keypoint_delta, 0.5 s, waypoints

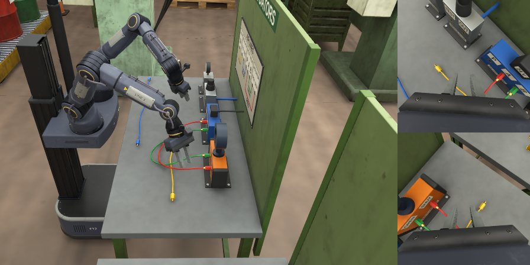R -9 880 931, 30 91 -29, -70 0 -71, 30. L -30 877 1414, 30 91 30, 71 0 -70, 30. Base. Camera 1027, 3 62 79, 100 -5 0

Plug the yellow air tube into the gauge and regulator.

R482513471468501452443501495 L473514553470500544446499505 B500500500
